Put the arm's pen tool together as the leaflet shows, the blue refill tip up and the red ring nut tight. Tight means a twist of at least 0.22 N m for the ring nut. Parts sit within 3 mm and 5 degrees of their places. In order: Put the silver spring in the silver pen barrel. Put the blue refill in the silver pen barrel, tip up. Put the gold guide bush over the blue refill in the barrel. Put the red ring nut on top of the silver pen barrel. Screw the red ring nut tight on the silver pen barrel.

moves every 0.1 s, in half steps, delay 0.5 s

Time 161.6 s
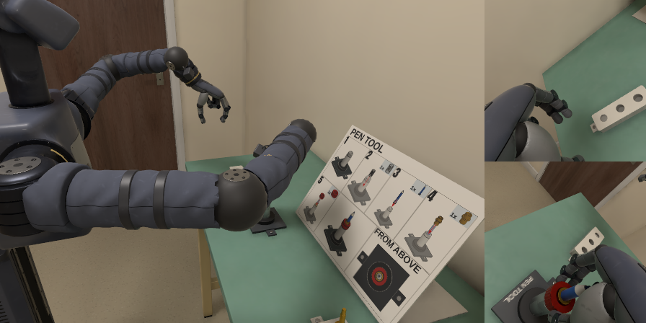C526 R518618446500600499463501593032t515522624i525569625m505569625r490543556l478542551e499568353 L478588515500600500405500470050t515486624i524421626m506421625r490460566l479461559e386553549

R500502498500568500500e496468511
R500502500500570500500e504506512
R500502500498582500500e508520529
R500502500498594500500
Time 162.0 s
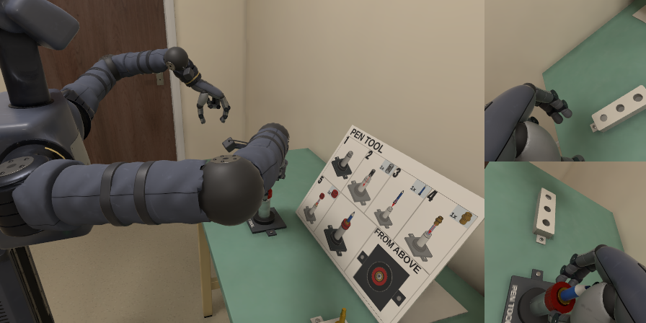C526 R518618446500600500530500595032t515522624i525569625m505569625r490543556l478542551e497555346 L478588515500600500405500470050t515486624i524421626m506421625r490460566l479461559e386553549

R500502500498602500500
R498502500498606500500
R500502500498608500500t504520496i498489498e498494597
R500502500498608500500
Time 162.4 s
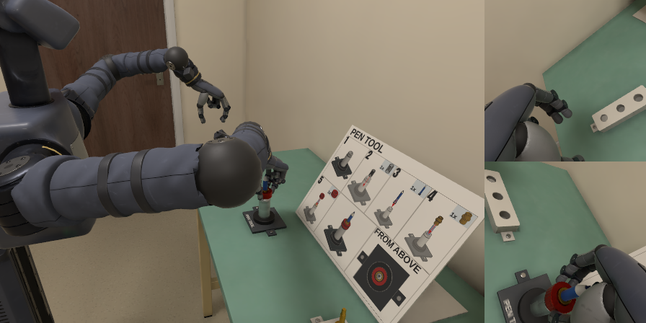C526 R518618446500600500571500571032t514522624i525569625m505569625r490543556l478542551e497553349 L478588515500600500405500470050t515486624i524421626m506421625r490460566l479461559e386553549

R498502500498608500500e486498599
R498502500498608500500
R498502502496608501500e479516590
R498502502498608502500e478520582
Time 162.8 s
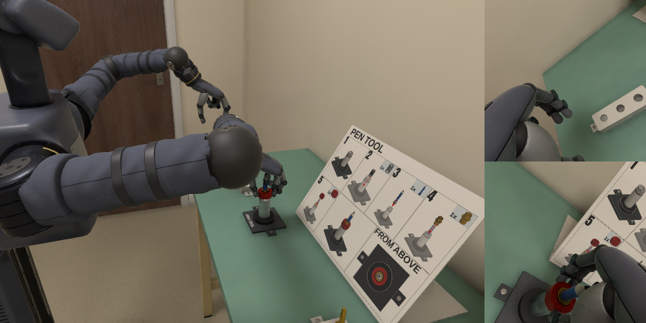C526 R518618446500600501600500491032t515521624i524568625m505568625r490543556l478542551e498552366 L478588515500600500405500470050t515486624i524421626m506421625r490460566l479461559e386553549

R498502502498608502500
R498502502498606502500e475524564
R498502502500590502500e474500556
R498502502500570502500e476492544
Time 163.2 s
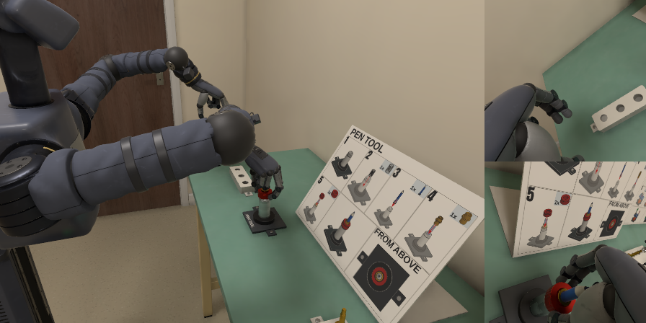C526 R518618446501600501571500429032t515521624i524568626m505568625r490543556l478542551e495554385 L478588515500600500405500470050t515486624i524421626m506421625r490460566l479461559e386553549

R498502502500558502500e479496535
R498502502501554504500e477492536
R500502502500538502500e482492529
hold
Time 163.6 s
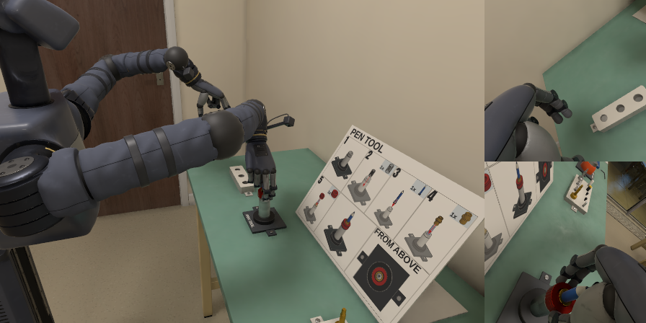C526 R518618446501600500503500400032t515521624i524568626m505569625r490543556l478542551e490557399 L478588515500600500405500470050t515486624i524421626m506421625r490460566l479461559e386553549

R500502502502504502500
hold
R502500500500500500500
hold
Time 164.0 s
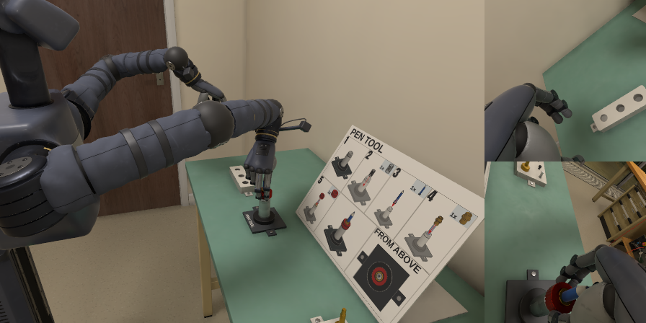C526 R518618446501600499467500406032t515522624i524568626m505569625r490543556l478542551e485555406 L478588515500600500405500470050t515486624i524421626m506421625r490460566l479461559e386553549

Rt505521495m501490497
hold
hold
R500502502501494504500t502511498i499495499m500495499
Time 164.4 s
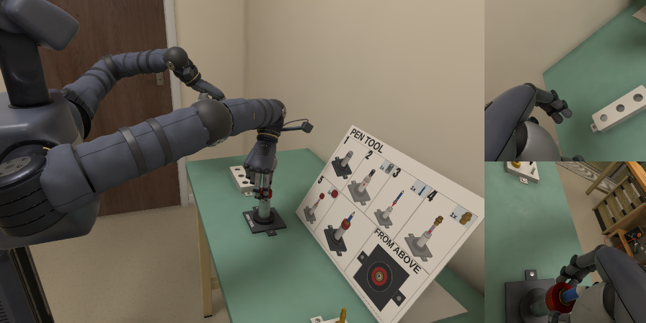C526 R518618446501600499465500406032t515522624i524568626m505569625r490543556l478542551e485555406 L477588515500600500405500470050t515486624i524421626m506421625r490460566l479461559e386553549

R500502502501484504500t499500500i499500500m499500500e503504495
R500502502503456504500t499498500i500501500m499501500e515500478
R500504500503428504500t499497500i500502500m500502500e524498460
R498502500500410502500t500497500i500503500m500503500e531510451
R498498502500402500500t500497500i500505500m500504500r500499502l500499501e530506443
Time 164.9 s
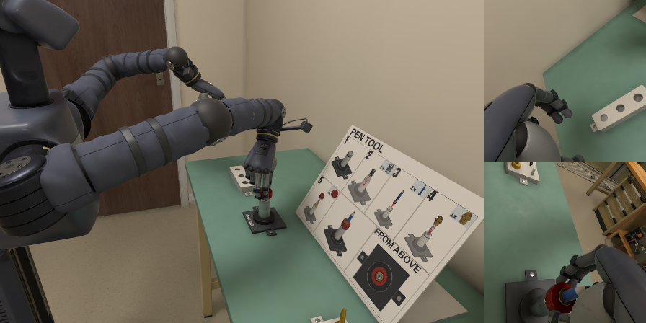C526 R518618446501600499468499405033t515521625i524569626m506570626r490543556l478542551e485554406 L477588515500600500405500470050t515486624i524421626m506421625r490460566l479461559e386553549

R500498502502400500500t500499500m500504500r500500504l500500503e519472440
R500498500500400500500m501502500r500499503l500499504
R498498498500398500500t500501500r500498506
R498500498500398500500l501497504
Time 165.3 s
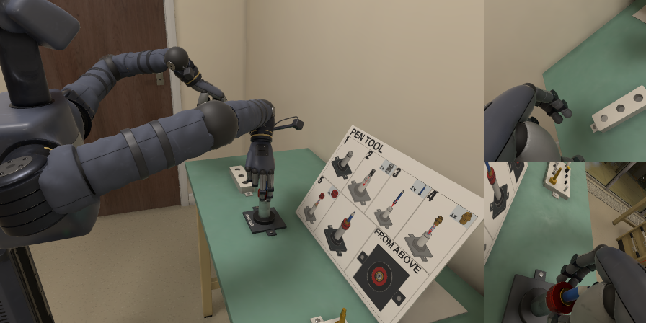C526 R518618446500600500514500401038t515518625i524572626m506572626r490543556l478542551e490555398 L478588515500600500405500470050t515486624i524421626m506421625r490460566l479461559e386553549

R500500498500400500500r500501503l501498503
R500500498500400500500r500500502l501499503
R500500500500398500500r500500502e508494408
R500500500502398502500
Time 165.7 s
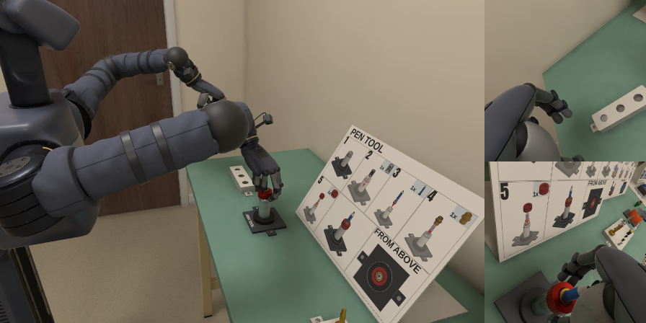C526 R518618446500600500579500438043t515517625i524576626m506576626r490541561l478541555e494549384 L478588515500600500405500470050t515486624i524421626m506421625r490460566l479461559e386553549

R500500498502400502500l500500501e501508411
R500502498502402502500
R502500500502412500500
R504500499502422500500
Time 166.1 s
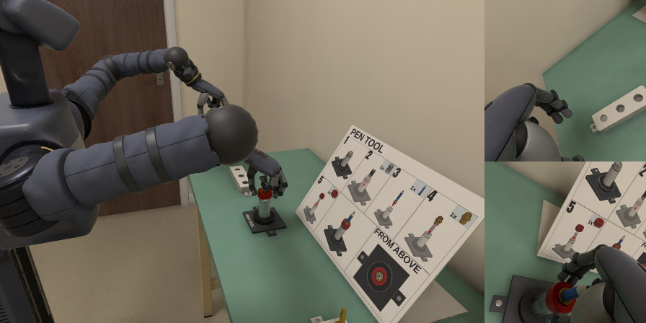C526 R518618446500600499598500520043t515518625i524576626m506576626r490541565l479539559e497547366 L478588515500600500405500470050t515486624i524421626m506421625r490460566l479461559e386553549

R502500500500426502500
R502500500500430502500
R502500502502430500500e509560493
R502500500500426500500e510586501
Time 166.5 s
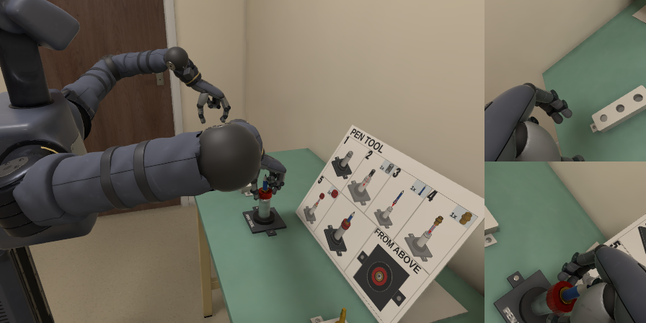C526 R518618446500600500568500574043t515518625i524576626m506576626r490541566l478539559e497550350 L478588515500600500405500470050t515486624i524421626m506421625r490460566l479461559e386553549

R502502498500420500500e511596521
R500502500500412502500
R500500500500406500500
R498500502500400500500
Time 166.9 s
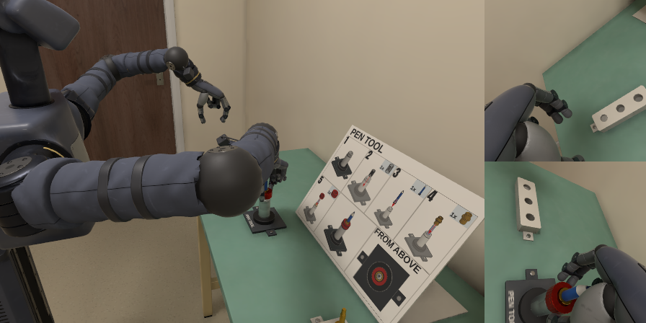C526 R518618446500600500514500599043t515518625i524576626m506576626r490541566l478539559e498559346 L478588515500600500405500470050t515486624i524421626m506421625r490460566l479461559e386553549

R498500502500396500500
R498500500500404500500e495486604
R500500500500440498500
R502498500500478498500
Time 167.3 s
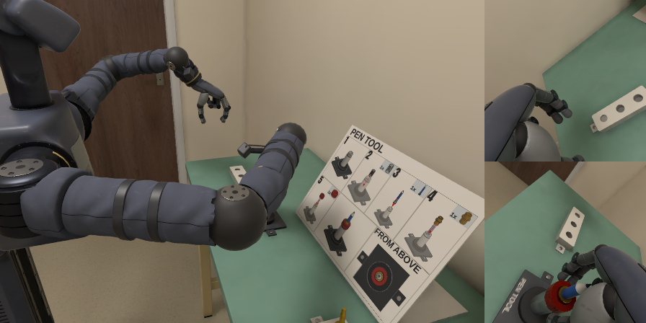C526 R518618446500600500458500591043t515518625i524576626m506576626r490541566l478539559e500574354 L478588515500600500405500470050t515486624i524421626m506421625r490460566l479461559e386554549

hold
hold
hold
hold
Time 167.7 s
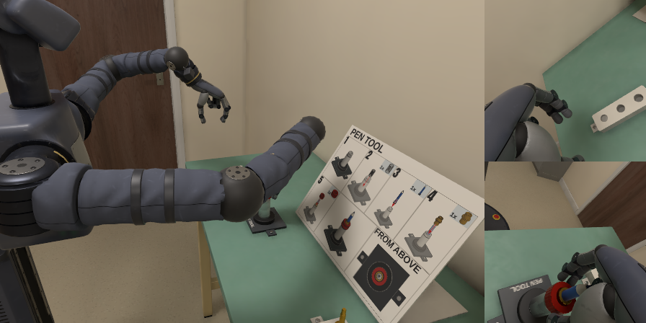C526 R518618447499600501411499546042t515518625i524576626m506576626r490541566l478539559e499573373 L478588515500600500405500470050t515486624i524421626m506421625r490460566l479461559e386553549

R498500500498502500500t500506500i500493500m500494500
R500500498498504500500
R500500498500508500500t500505500i500493500m500494500
R500500500500518500500t501502499i500497499m500499499
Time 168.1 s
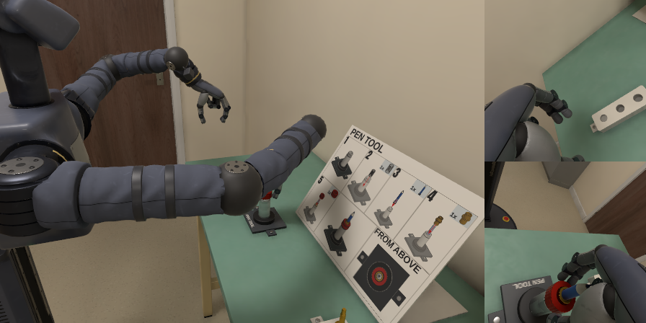C526 R518618446500600501411499546042t515518625i524576626m506576626r490541566l478539559e499573374 L478588515500600500405500470050t515486624i524421626m506421625r490460566l479461559e386553549

R500500500500548498500t502509498i499494498m500496498l501500499
R500502500500578498500t502517496i499491497m500493497r500500497l501500497e505498412
R502500498502594500500t502516497i499492498
R500498498502600500500t502518496i498491498m500493498r500500497l501500497e497476410
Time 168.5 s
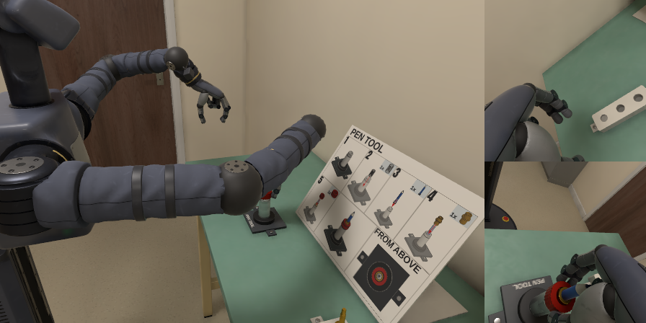C526 R518618446499600500413500549035t514521625i524571626m506571626r490541566l478539559e499573373 L478588515500600500405500470050t515486624i524421626m506421625r490460566l479461559e386553549

R500500500502594500500t503520496i498489498m499492498r500500497l501501497e493458428
R500500500502586500500t503520495m499491497
R500500500500580500500r500500497l500500498e491446469
R500500500500576502500i498489497r500501497l500500498
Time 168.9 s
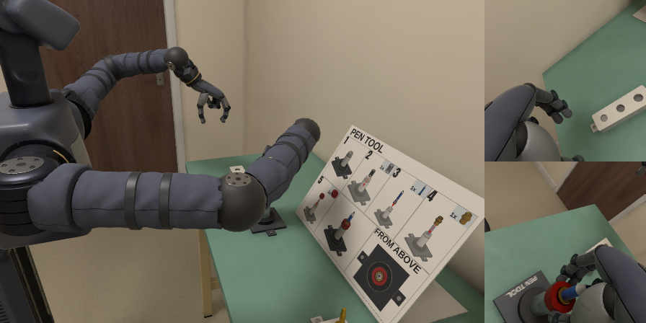C526 R518618446500600499456501590032t514522624i525570625m507570625r490541563l479539557e500573357 L478588515500600500405500470050t515486624i524421626m506421625r490460566l479461559e386553549

R500500500500574500500
R498500500500574500500e499482506
R498500500500578500500r500501498l500501499
R500500500500584500500
